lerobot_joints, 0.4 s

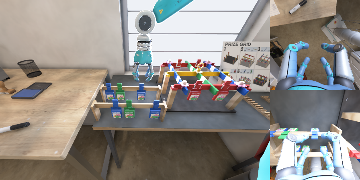R joints 82 56 -104 92 -86 56 37, 473 -289 907, -1 1 -100, -98 -22 0, 48, tips 0 -30 123, 31 0 123, 0 31 123, -31 0 123. L joints 84 78 -78 126 -82 81 -22, 366 283 1082, 0 0 -100, 6 -100 0, 48, tips 0 31 123, 31 0 123, 0 -31 123, -31 0 123. Torso joints 536. Base. Head -32 38. Camera 149 -46 1143, 67 -42 -62, -53 -85 0
{"right_j1.pos": 81.5, "right_j2.pos": 56.5, "right_j3.pos": -104.4, "right_j4.pos": 92.3, "right_j5.pos": -85.6, "right_j6.pos": 56.3, "right_j7.pos": 37.0, "right_grip.pos": 38, "right_thumb_x.pos": 0.0, "right_thumb_y.pos": -30.5, "right_thumb_z.pos": 122.9, "right_index_x.pos": 30.8, "right_index_y.pos": 0.0, "right_index_z.pos": 123.0, "right_middle_x.pos": 0.0, "right_middle_y.pos": 30.6, "right_middle_z.pos": 123.2, "right_ring_x.pos": -30.8, "right_ring_y.pos": 0.0, "right_ring_z.pos": 122.9, "left_j1.pos": 83.7, "left_j2.pos": 78.2, "left_j3.pos": -77.9, "left_j4.pos": 126.1, "left_j5.pos": -81.7, "left_j6.pos": 81.4, "left_j7.pos": -21.7, "left_grip.pos": 38, "left_thumb_x.pos": 0.0, "left_thumb_y.pos": 31.0, "left_thumb_z.pos": 123.0, "left_index_x.pos": 31.3, "left_index_y.pos": 0.0, "left_index_z.pos": 123.0, "left_middle_x.pos": 0.0, "left_middle_y.pos": -30.8, "left_middle_z.pos": 123.2, "left_ring_x.pos": -31.3, "left_ring_y.pos": 0.0, "left_ring_z.pos": 122.6, "t1.pos": 536.5, "forward.pos": 0.0, "left.pos": 0.0, "turn_left.pos": 0.0, "pan.pos": -31.9, "tilt.pos": 38.0}

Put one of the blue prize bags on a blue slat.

{"right_j1.pos": 80.1, "right_j2.pos": 55.3, "right_j3.pos": -104.4, "right_j4.pos": 90.8, "right_j5.pos": -85.7, "right_j6.pos": 55.5, "right_j7.pos": 37.0, "right_grip.pos": 29, "right_thumb_x.pos": 0.0, "right_thumb_y.pos": -24.7, "right_thumb_z.pos": 122.9, "right_index_x.pos": 23.8, "right_index_y.pos": 0.0, "right_index_z.pos": 123.0, "right_middle_x.pos": 0.0, "right_middle_y.pos": 23.8, "right_middle_z.pos": 123.2, "right_ring_x.pos": -25.4, "right_ring_y.pos": 0.0, "right_ring_z.pos": 122.9, "left_j1.pos": 83.7, "left_j2.pos": 78.2, "left_j3.pos": -77.9, "left_j4.pos": 126.1, "left_j5.pos": -81.7, "left_j6.pos": 81.4, "left_j7.pos": -21.7, "left_grip.pos": 38, "left_thumb_x.pos": 0.0, "left_thumb_y.pos": 31.3, "left_thumb_z.pos": 123.0, "left_index_x.pos": 31.4, "left_index_y.pos": 0.0, "left_index_z.pos": 123.6, "left_middle_x.pos": 0.0, "left_middle_y.pos": -30.6, "left_middle_z.pos": 123.1, "left_ring_x.pos": -31.2, "left_ring_y.pos": 0.0, "left_ring_z.pos": 122.7, "t1.pos": 536.5, "forward.pos": 0.0, "left.pos": 0.0, "turn_left.pos": 0.0, "pan.pos": -31.9, "tilt.pos": 38.0}
